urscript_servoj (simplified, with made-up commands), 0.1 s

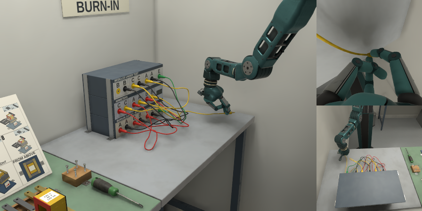R joints 27 26 63 6 -86 111, 422 -245 905, -40 -36 -84, -63 -55 54, 19, tips 0 30 106, 10 6 150, -11 6 150. Torso joints 836. Base. Camera -133 1079 1441, 55 -77 -34, -82 -58 -1
servoj([0.4743, 0.4467, 1.1023, 0.1132, -1.4985, 1.9395])
rq_move(222)
set_thumb([0.000, 0.030, 0.106])
set_index([0.010, 0.006, 0.150])
set_middle([-0.011, 0.006, 0.150])
set_torso([0.836])
set_base([0.000, 0.000, 0.0000])

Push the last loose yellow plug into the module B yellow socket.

servoj([0.4598, 0.4065, 1.2216, 0.1101, -1.6076, 1.7420])
set_index([-0.011, -0.006, 0.134])
set_middle([0.011, -0.006, 0.134])
set_base([0.000, 0.000, -0.0001])
